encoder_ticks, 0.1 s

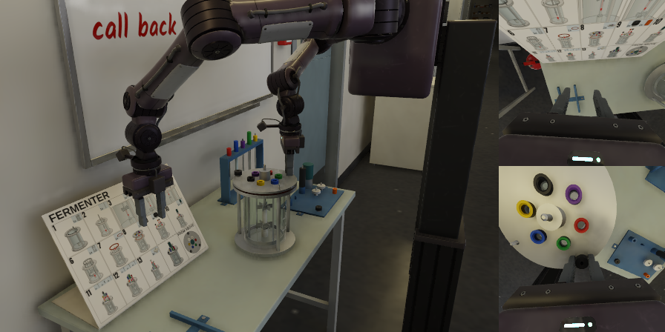R joints 76 30 -111 111 -67 -22 -37, 337 -91 236, 0 0 -100, 44 -90 0, 23. L joints 88 43 -124 71 -55 9 -76, 537 349 239, 0 0 -100, -29 -96 0, 44. Torso joints 941. Base. Camera -51 1050 691, 39 -85 -34, -91 -41 -2
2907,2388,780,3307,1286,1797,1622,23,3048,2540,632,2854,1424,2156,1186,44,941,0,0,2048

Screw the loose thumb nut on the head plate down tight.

2891,2394,797,3305,1274,1789,1729,0,3048,2541,632,2855,1424,2156,1186,44,941,0,0,2048
